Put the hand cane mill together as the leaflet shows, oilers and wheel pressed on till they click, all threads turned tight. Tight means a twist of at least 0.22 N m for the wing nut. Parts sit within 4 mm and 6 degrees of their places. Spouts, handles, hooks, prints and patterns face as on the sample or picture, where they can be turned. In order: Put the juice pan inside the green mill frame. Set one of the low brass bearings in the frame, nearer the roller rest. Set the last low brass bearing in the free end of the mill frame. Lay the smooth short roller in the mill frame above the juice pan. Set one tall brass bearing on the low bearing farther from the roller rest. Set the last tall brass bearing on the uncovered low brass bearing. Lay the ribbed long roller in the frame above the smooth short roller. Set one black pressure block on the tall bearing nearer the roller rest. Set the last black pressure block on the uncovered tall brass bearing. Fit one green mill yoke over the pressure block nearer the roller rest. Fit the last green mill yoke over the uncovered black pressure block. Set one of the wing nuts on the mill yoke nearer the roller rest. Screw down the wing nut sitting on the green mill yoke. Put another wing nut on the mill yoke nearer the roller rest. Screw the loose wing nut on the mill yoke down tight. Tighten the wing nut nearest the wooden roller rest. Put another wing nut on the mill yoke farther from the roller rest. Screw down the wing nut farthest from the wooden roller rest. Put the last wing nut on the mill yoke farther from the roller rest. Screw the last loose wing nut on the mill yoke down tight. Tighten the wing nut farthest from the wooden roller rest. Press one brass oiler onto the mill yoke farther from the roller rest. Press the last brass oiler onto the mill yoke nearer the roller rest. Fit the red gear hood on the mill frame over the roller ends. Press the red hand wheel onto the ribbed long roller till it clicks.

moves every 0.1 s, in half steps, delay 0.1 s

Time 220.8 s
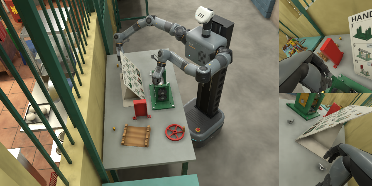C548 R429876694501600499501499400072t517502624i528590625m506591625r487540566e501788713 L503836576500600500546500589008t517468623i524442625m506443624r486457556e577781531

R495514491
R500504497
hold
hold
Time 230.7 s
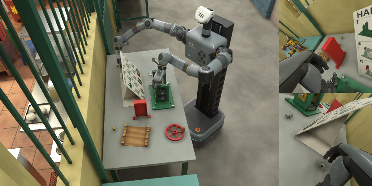C548 R428880692500600500502500400072t517502624i528590625m506591625r487540566e500791711 L504839567500600500546500589045t519485624i526424625m506424624r487460567e582780526

L469500456t497498500e505500496
L452502482e481500515
L449500511t500495500
L464500535
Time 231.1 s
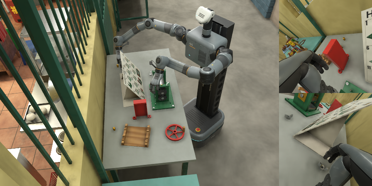C548 R428880692500600500502500400072t517502624i528590625m506591625r487540566e499791711 L498839562501600500546500589045t515485624i526424625m506424624r487460567e581780527

L482500548t502496499
L509500549
L533500540t503501500
L549502519t502504501
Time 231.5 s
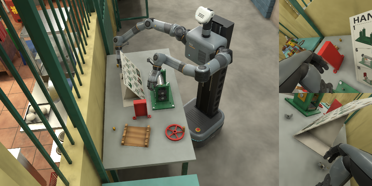C548 R427880692500600500502500400072t517502624i528590625m506591625r487540566e499791711 L497839572500600500546500589036t517477623i526424625m506424624r487460567e575781532

L553502493t501506501
L542500466t498506500e539490468
L521500449
L491500448t496501500
